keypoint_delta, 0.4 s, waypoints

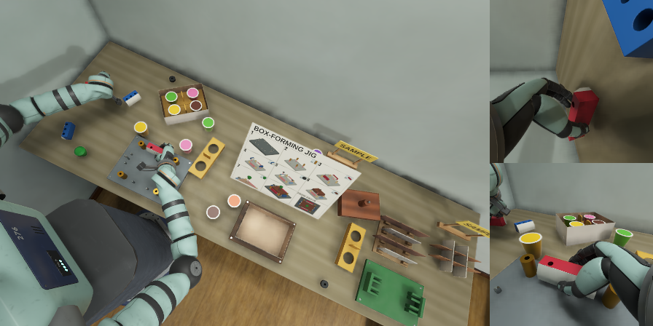R -235 918 326, -57 77 29, 45 0 89, 24, tips 12 22 104, 18 58 105, 4 59 105. L -512 939 622, -59 80 6, -10 0 -99, 41, tips 12 -12 105, 18 -66 105, 3 -66 105. Base. Camera 964, 10 95 30, 99 -11 0

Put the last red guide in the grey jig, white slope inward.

R500508500506501514492501487t502519494i499487497m500492497 L494508501500500495501500504t500500500i500500500m500500500 B500500500
